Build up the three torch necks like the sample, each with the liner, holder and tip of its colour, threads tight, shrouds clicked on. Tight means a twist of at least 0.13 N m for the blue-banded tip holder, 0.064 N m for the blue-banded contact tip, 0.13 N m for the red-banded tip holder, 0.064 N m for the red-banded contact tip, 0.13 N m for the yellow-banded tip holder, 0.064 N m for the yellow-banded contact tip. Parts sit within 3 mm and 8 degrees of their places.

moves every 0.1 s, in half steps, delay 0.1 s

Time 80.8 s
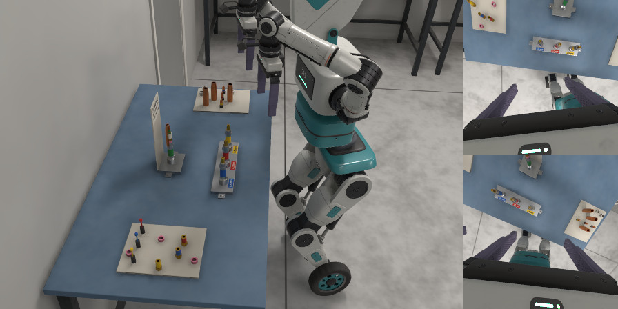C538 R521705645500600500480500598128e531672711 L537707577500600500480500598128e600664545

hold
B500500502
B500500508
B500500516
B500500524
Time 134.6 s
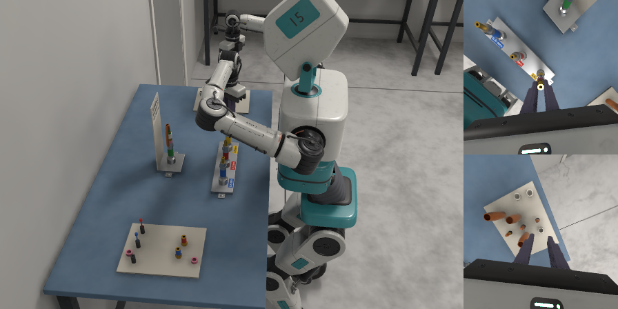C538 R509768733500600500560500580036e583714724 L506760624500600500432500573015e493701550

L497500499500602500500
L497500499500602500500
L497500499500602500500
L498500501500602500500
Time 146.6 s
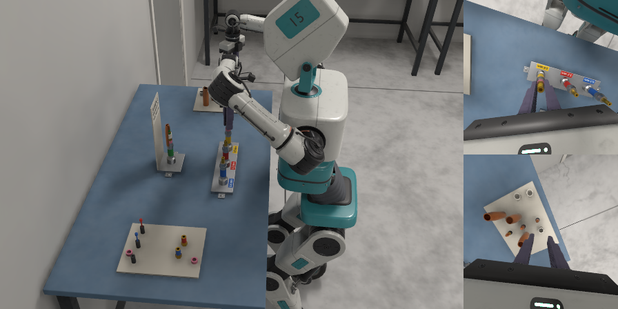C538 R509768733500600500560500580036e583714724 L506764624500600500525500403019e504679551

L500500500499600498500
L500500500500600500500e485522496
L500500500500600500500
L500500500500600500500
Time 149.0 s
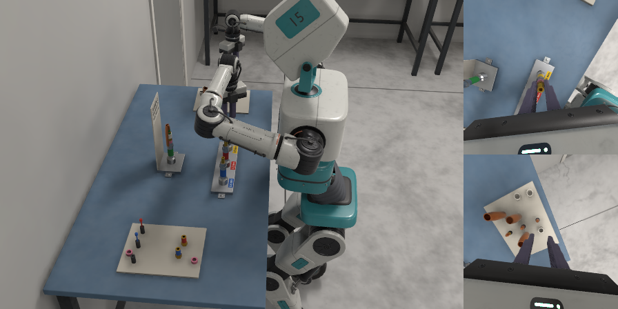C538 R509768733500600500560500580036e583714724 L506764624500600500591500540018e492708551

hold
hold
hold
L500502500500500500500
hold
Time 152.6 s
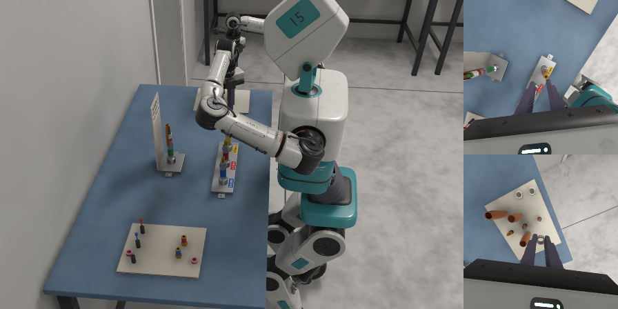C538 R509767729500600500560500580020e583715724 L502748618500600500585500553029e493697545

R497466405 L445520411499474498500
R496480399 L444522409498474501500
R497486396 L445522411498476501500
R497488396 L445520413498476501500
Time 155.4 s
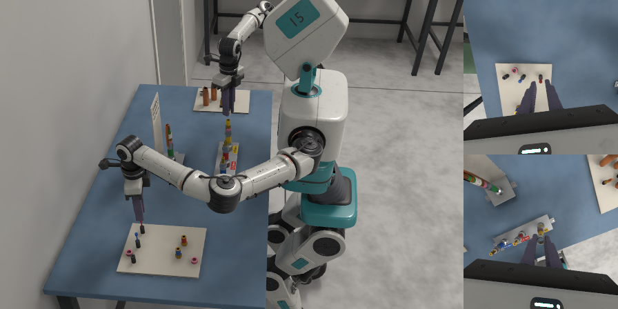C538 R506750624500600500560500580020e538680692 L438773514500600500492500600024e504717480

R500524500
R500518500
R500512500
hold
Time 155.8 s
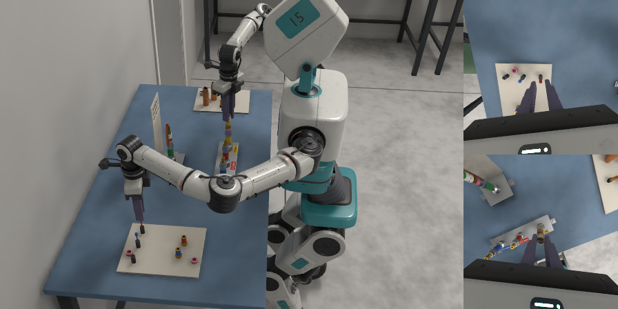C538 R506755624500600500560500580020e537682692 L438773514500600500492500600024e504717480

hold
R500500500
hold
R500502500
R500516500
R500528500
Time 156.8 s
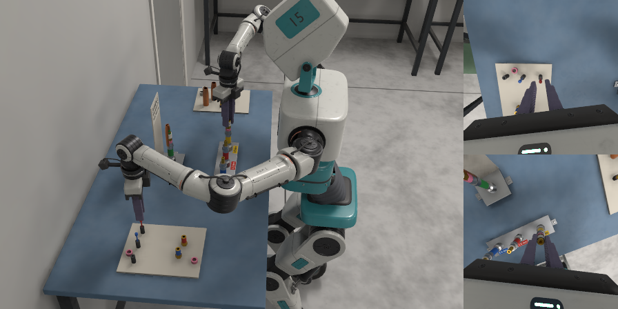C538 R506761624500600500560500580020e536684692 L438773514500600500492500600024e504717480

R500502500
hold
hold
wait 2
R500480500500498500500
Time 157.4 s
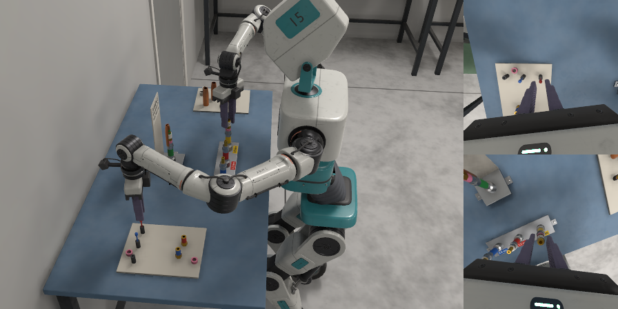C538 R506761624500600500560500580032e536684692 L438773514500600500492500600024e504717480

R501460502500496500500
R499450507500494500500
R497454519500492500494
R496474546500492500500
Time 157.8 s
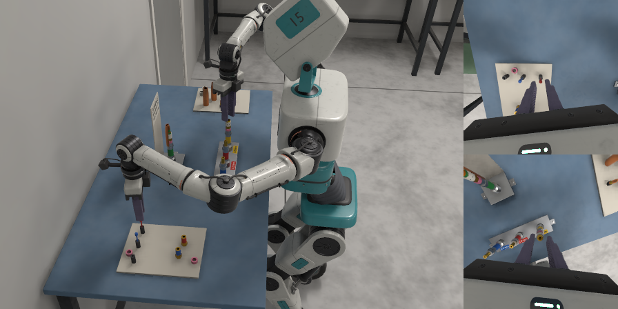C538 R506753625500600500557500582032e538682693 L438773514500600500492500600024e504717480

R494498570500492500500e537518547
R491514587500492500500e543528555
R491518596500492500500e545538556
R492522598502492499500e546542554
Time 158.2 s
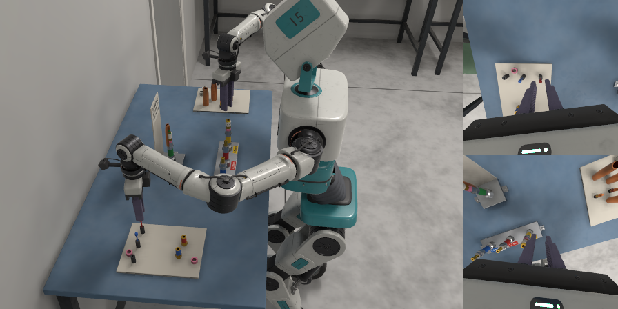C538 R504753642500600499552501586026e545686702 L438773514500600500492500600024e504717480

R491522601502492499500e547540547
R490520599502492499500e548538542
R490520599503492501500e547536536
R490522599503492501500e544536530
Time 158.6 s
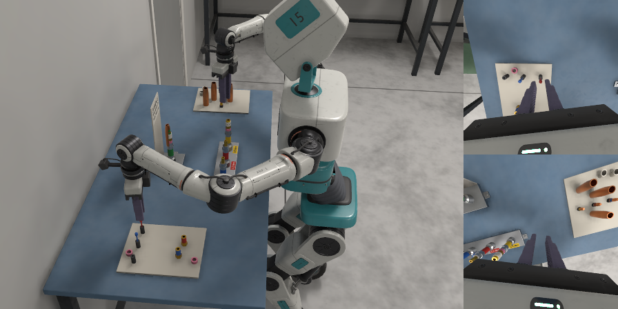C538 R502757664500600499546501589026e556695714 L438773514500600500492500600024e504717480

R490522599502492499500e540534526
R490522599502492499500e536532521
R490522599503492501500e533524516
R491520596501492502500
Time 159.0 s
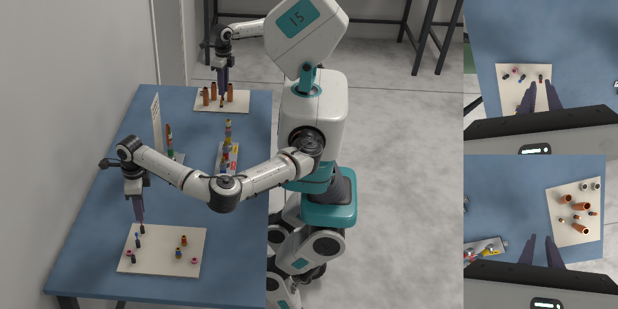C538 R500762686500600499540500592026e565703720 L438773514500600500492500600024e504717480

R491518587501492502500
R493518567502492499500
R494514545502494499500
R497512523503496501500
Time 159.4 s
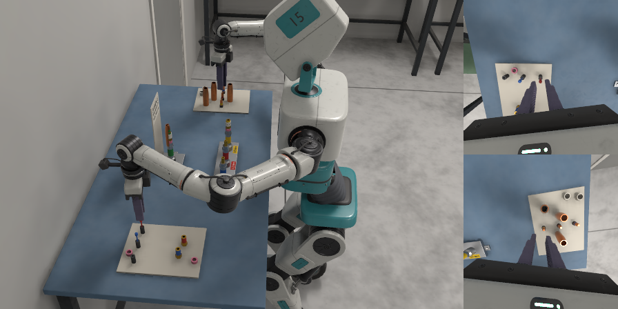C538 R498767703501600499535501594026e570708722 L438773514500600500492500600024e504717480

R499510507503496501500
hold
hold
hold
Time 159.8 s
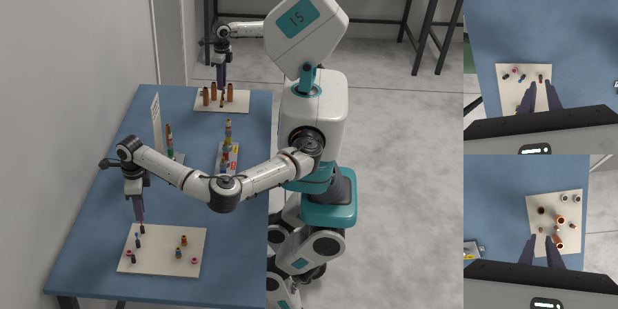C538 R498768705500600500532500595026e570709722 L438773514500600500492500600024e504717480

hold
R500520500
R500544500
R500568500
R500580500
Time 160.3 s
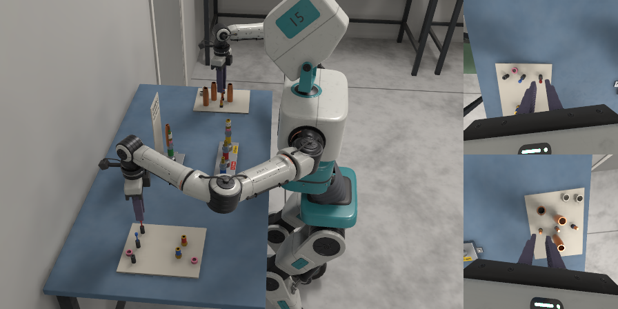C538 R498773705500600500533500595026e571710722 L438773514500600500492500600024e504717480

R500568500
R500548500
R500528500
R500514500e500498500
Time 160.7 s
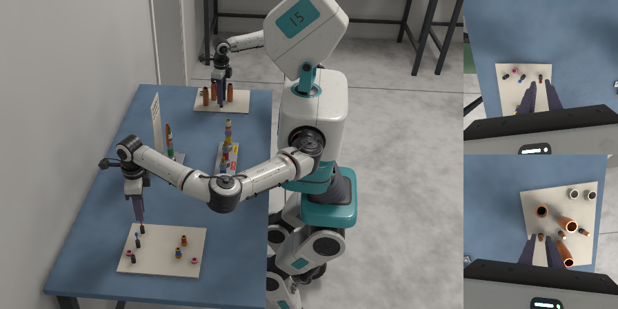C538 R498787705500600500533500595026e570714723 L438773514500600500492500600024e504717480

Re502492499
hold
hold
R500500500500500500474
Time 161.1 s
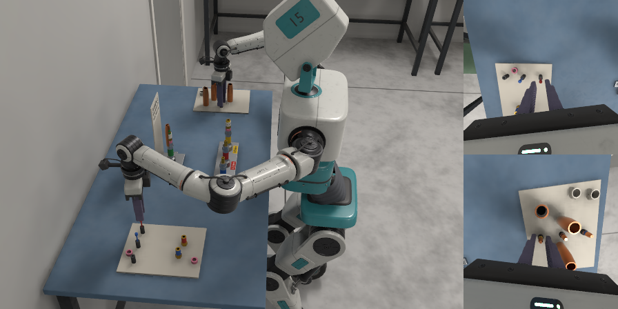C538 R498789705500600500533500595026e570713723 L438774514500600500492500600024e504717480

hold
hold
hold
hold
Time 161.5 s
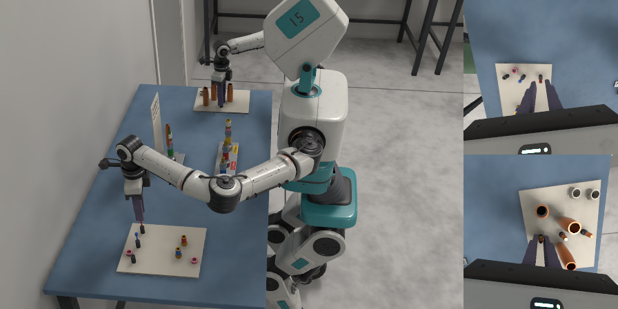C538 R498789705500600500533500595011e570713723 L438773514500600500492500600024e504717480

hold
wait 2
R500478500500496500500
R500452496500492500500
R503432472500488500500
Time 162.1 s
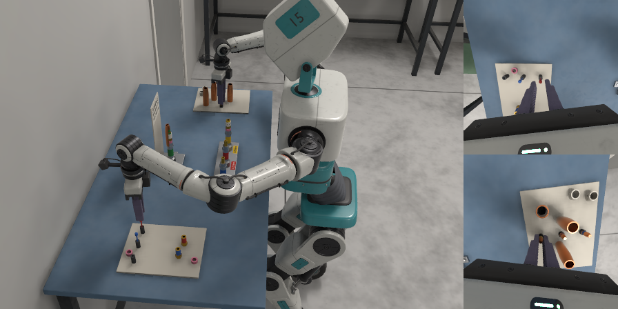C538 R498786705500600500531500595011e570713723 L438773514500600500492500600024e504717480

R506424445500486500500
R508428424500484500500
R510440410499484498500
R511450403499486498500e467464484
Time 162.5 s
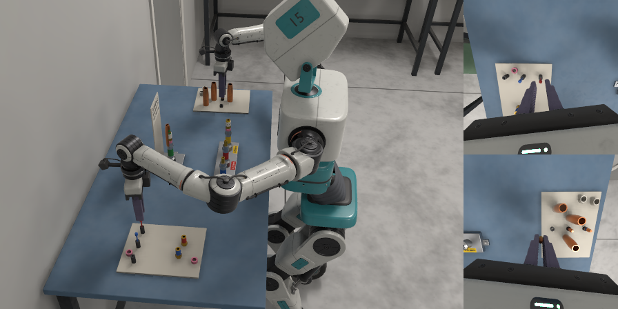C538 R499770691499600501520500598011e569709722 L438773514500600500492500600024e504717480

R509456399499486498500e462458480
R510462397497484499500
R510464395497484499500
R510464395497486499500
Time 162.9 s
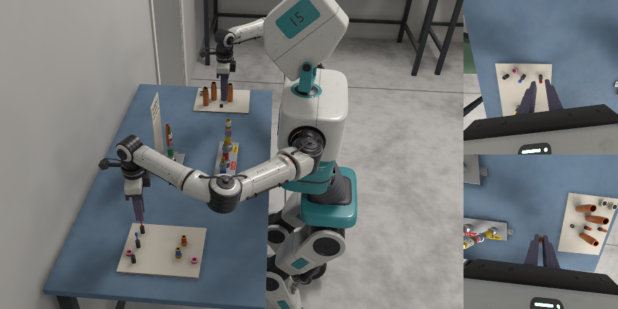C538 R502761669500600501508499600011e561700717 L438773514500600500492500600024e504717480

R510464395498486501500e451456459
R510466395498484501500e450454452
R510466397499484498500e448458447
R509468397497486499500e450460442
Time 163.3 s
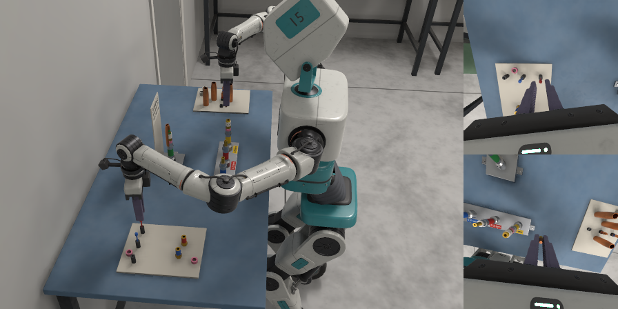C538 R504753646500600501497499600011e549691708 L438773514500600500492500600024e504717480

R509472404498486501500e456464441
R508478424498486501500e465474452
R505486447497486499500e476486467
R502494471497490499500
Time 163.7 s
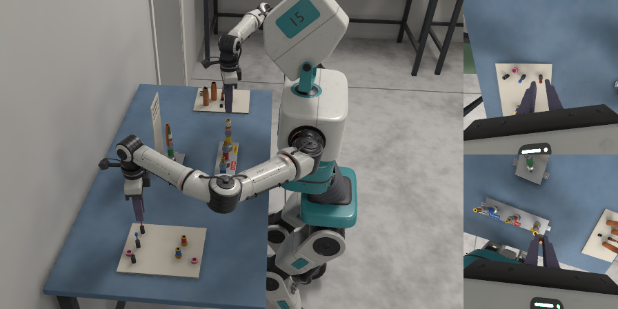C538 R506747627500600501486499599011e539683695 L438773514500600500492500600024e504717480

R500500489498494501500
R499502498
R500504500
R500502500
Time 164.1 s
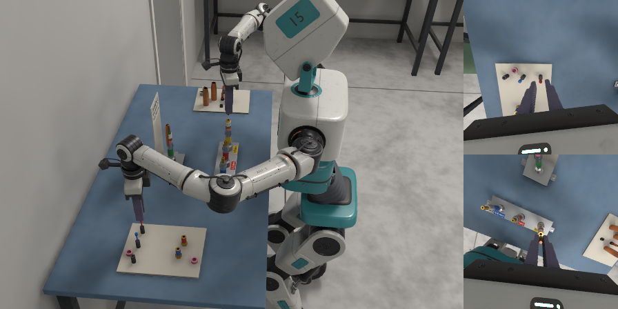C538 R506747624500600499482501598011e537682693 L438773514500600500492500600024e504717480

hold
hold
R500514500
R500528500
R500528500
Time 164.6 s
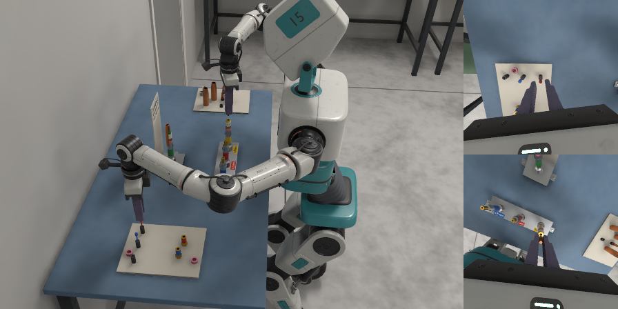C538 R506748624500600500482500598011e537683693 L438773514500600500492500600024e504717480

R500518500
R500512500
R500510500
R500506500
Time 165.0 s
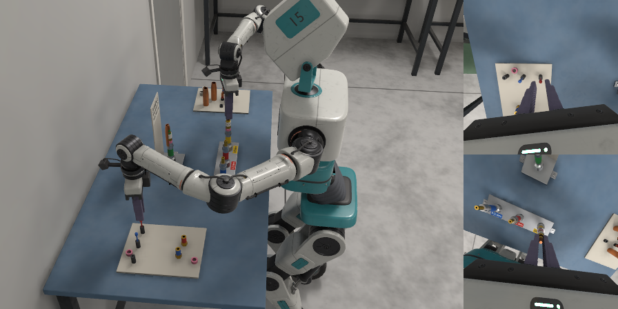C538 R506753624500600500482500598011e536685694 L438773514500600500492500600024e504717480

hold
hold
R500504500500530500500
R500504500500564500500e510480493
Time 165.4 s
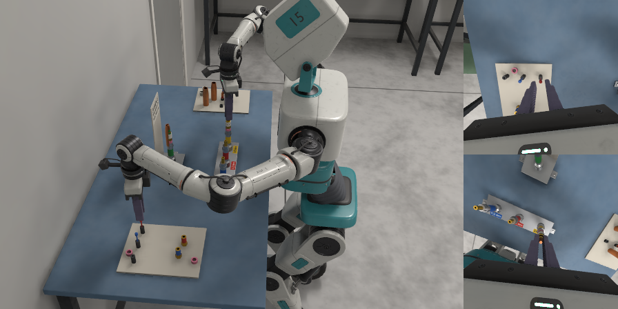C538 R506754624500600500485500599011e536685694 L438773514500600500492500600024e504717480

R500504500500586500500
R501504502500600500500e516474491
R501504502500604500500
R501504502500606500500e517470488
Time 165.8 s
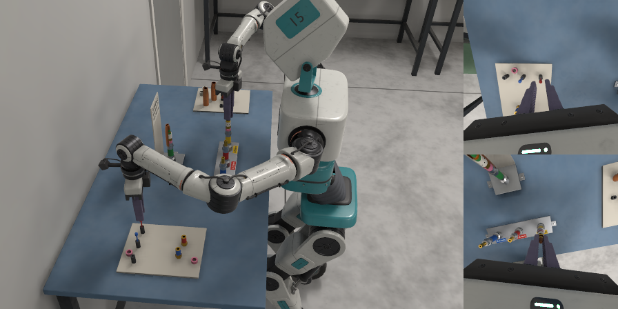C538 R506754624500600500550500586011e538680692 L438774514500600500492500600024e504717480

R501504502500606500500
R501504502500606500500e519470485
R501504502500606500500
R501504502500606500500e520468480
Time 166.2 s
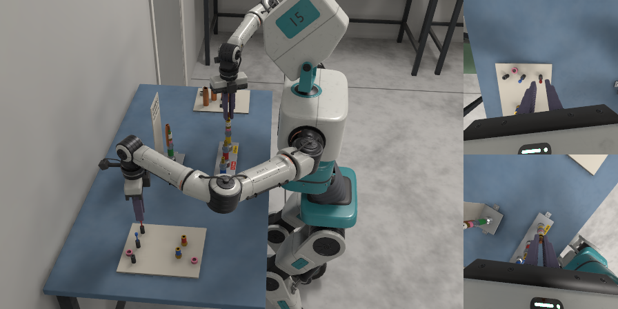C538 R506754624500600500597500524011e542674689 L438774514500600500492500600024e504717480

R502504504500606500500
R502504504500606500500e522466477
R502504504500604500500
R503504503500606500500
